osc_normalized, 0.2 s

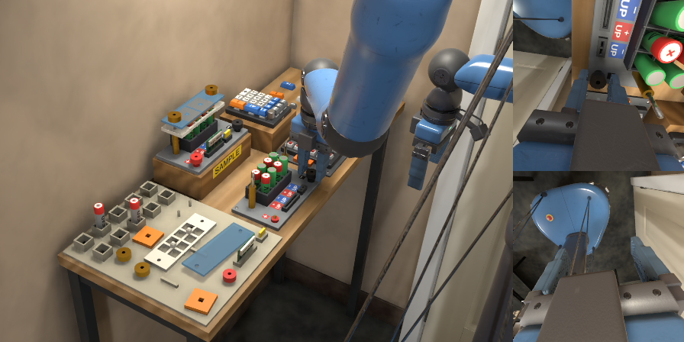R 151 -216 98, 0 0 -100, 0 -100 0, 94. L 370 -148 37, 0 0 -100, 100 4 0, 33. Base. Camera -169 864 876, 45 -67 -60, -82 -58 3

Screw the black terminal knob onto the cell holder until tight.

[0.000, 0.000, 0.000, 0.000, 0.000, 0.000, -1.00, 0.000, 0.000, 0.000, 0.000, 0.001, 0.477, 0.58, 0.000, 0.000, 0.000]
